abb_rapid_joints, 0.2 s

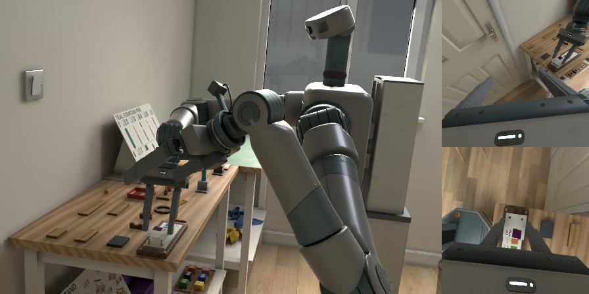R joints 83 2 -93 99 -100 68 8, 483 208 841, 0 34 -94, 100 1 0, 59. L joints -22 58 75 132 -83 91 -11, 392 522 1087, 76 -26 -59, -43 -89 -15, 128. Torso joints 641. Base. Camera 113 1365 1349, 18 -96 -22, -98 -19 7
T_ROB_R: MoveAbsJ [83.0,1.8,-93.2,99.5,-100.3,67.8,8.0], vmax, fine, tool0;
T_ROB_R: g_MoveTo 59.5;
T_ROB_L: MoveAbsJ [-22.1,57.7,74.6,132.4,-82.7,91.3,-11.0], vmax, fine, tool0;
T_ROB_L: g_MoveTo 128.0;
Set_torso [641.4];
Set_base [0.0,0.0,0.0];

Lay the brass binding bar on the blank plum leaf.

T_ROB_R: MoveAbsJ [82.7,1.8,-93.4,99.5,-100.6,67.6,8.1], vmax, fine, tool0;
T_ROB_R: g_MoveTo 56.4;
Set_base [-0.1,0.2,0.0];
